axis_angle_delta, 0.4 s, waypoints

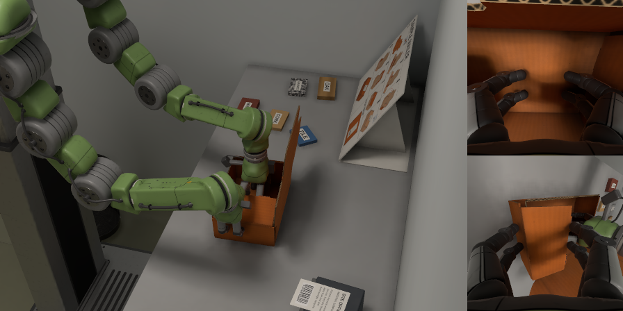R 506 -82 93, -4 61 -80, -4 79 61, 80, tips 19 -50 147, 18 47 148, -18 47 148, -18 -47 147. L 521 53 6, 1 0 -100, -6 100 0, 54, tips 18 35 135, 18 -36 135, -18 -35 135, -18 36 135. Base. Camera 876 -1179 1253, -24 72 -65, 96 29 -4

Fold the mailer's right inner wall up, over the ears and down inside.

right position: 0.2 0.0 -0.5; rotation: 0.30 0.95 0.00 0.1; gripper: 6.2; thumb: 0.0 0.9 -0.1; index: 0.0 -1.0 -0.2; middle: 0.0 -1.0 -0.2; ring: 0.0 1.1 -0.1
left position: -0.3 0.1 -1.4; rotation: -0.24 0.96 0.17 0.5; gripper: 6.3; thumb: 0.0 0.1 0.2; index: 0.0 -0.7 0.3; middle: 0.0 0.0 0.0; ring: 0.0 0.1 0.3
base: 0.0 0.0 0.0
